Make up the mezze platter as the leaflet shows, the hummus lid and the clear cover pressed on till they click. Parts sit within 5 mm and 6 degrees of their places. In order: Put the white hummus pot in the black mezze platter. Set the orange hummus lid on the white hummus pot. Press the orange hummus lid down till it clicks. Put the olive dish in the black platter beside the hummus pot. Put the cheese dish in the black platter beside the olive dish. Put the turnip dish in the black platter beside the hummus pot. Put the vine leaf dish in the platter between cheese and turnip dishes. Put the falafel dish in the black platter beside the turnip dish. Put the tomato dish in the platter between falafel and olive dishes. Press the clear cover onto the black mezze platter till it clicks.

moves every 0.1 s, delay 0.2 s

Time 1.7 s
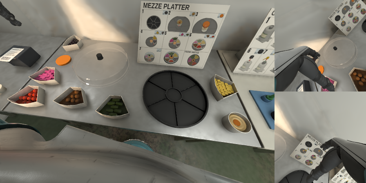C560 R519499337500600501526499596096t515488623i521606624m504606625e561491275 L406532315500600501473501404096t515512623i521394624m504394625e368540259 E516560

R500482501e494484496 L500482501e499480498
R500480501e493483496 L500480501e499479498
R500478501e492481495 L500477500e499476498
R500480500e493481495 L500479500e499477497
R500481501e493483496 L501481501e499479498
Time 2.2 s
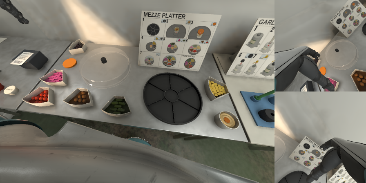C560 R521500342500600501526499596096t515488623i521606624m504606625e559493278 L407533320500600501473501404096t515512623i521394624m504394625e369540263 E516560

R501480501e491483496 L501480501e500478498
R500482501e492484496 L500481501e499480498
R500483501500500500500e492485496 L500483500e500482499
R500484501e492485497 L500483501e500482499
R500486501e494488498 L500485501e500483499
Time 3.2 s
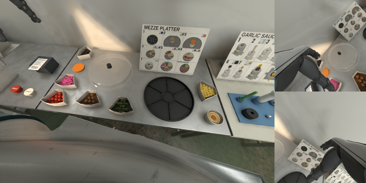C560 R523504350500600500526501596096t515488623i521606624m504606625e555499282 L410536328500600500473500404096t515512623i521394624m504394625e370541269 E516560

hold
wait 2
R500500500 Li501500500
Lm501500500
Li502500500m502500500
hold
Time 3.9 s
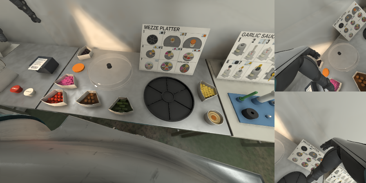C560 R523503350500600500526500596096t515488623i521606624m504606625e554498282 L410536328500600500473500404096t515512623i522395624m505394625e370541269 E516560

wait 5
Ri501500500
Rm501500500
Ri502500500m502500500
Rm502500500
hold
hold
hold
hold
B499502497
B496510485
B492521467
L498501500 B489531452
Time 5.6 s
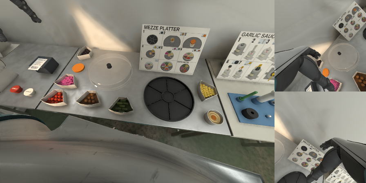C560 R523503350500600500526501596096t515488623i523606624m506606625e554498281 L409535328500600500473500404096t515512623i523394624m506394625e369541270 E516560

B487536445
B488534447
B490527458
B494516475
hold
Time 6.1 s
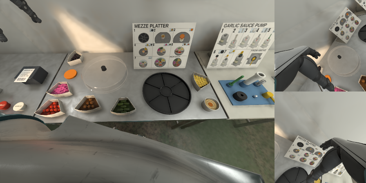C560 R523503350500600500526500596096t515488623i523606624m506606625e555498281 L410536328500600500473500404096t515512623i523394624m506394625e370541271 E516560

hold
hold
hold
L499500500
hold
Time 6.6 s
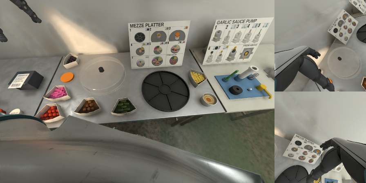C560 R523503350500600500526501596096t515488623i523606624m506606625e554498282 L410536328500600500473500404096t515512623i523394624m506394625e370541269 E516560

hold
hold
hold
E493497
E473486
E450473
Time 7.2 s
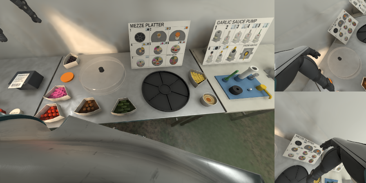C560 R523503350500600500526500596096t515488623i523606624m506606625e554498282 L409536328500600500474500404096t515512623i523394624m506394625e370541269 E516560

E438467
E449473
hold
hold
hold
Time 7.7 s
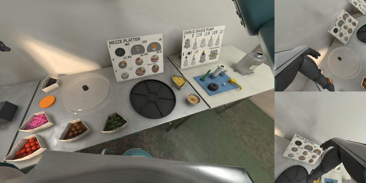C553 R494506350500600500502500600096t515488623i523606624m506606625e541501292 L389538300500600500498500400096t515512623i523394624m506394625e365543234 E501552

hold
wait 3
L500501501
L501504503500501500500
L503509506499503500500
L505514510499505501500
